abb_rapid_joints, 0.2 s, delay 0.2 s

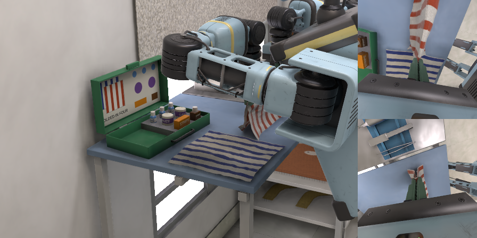R joints 124 70 -89 136 -81 95 -21, 350 -288 116, 0 -1 -100, -100 5 0, 2. L joints 124 3 -89 105 99 -88 10, 357 -68 117, 0 -1 -100, -100 4 0, 2. Torso joints 422. Base. Camera -302 1310 668, 51 -78 -37, -84 -54 -4
T_ROB_R: MoveAbsJ [123.5,70.1,-88.7,135.7,-81.2,94.7,-21.5], vmax, fine, tool0;
T_ROB_R: g_MoveTo 1.9;
T_ROB_L: MoveAbsJ [123.8,3.4,-89.2,105.0,98.7,-88.3,9.5], vmax, fine, tool0;
T_ROB_L: g_MoveTo 1.9;
Set_torso [421.8];
Set_base [0.0,0.0,0.0];

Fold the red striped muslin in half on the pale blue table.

T_ROB_R: MoveAbsJ [125.6,71.3,-89.7,137.6,-79.8,94.7,-19.0], vmax, fine, tool0;
T_ROB_R: g_MoveTo 0.3;
T_ROB_L: MoveAbsJ [123.6,3.3,-88.5,104.5,98.8,-88.9,7.1], vmax, fine, tool0;
T_ROB_L: g_MoveTo 1.1;
Set_base [0.1,0.0,0.0];
